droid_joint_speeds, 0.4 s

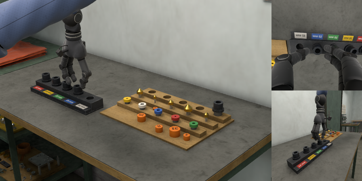R joints 115 24 -111 122 -65 13 91, 614 -2 96, 1 7 -100, -12 99 6, 46, tips 0 -34 176, 15 32 177, -15 36 178. Torso joints 623. Camera -223 -1445 751, 57 72 -39, 78 -63 -4

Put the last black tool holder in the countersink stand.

[0.04, 0.15, -0.02, -0.04, -0.05, 0.06, -0.19, 0.68, 0.000, -0.001, 0.003, 0.000, 0.000, 0.000, 0.000, -0.003, 0.000, 0.000]
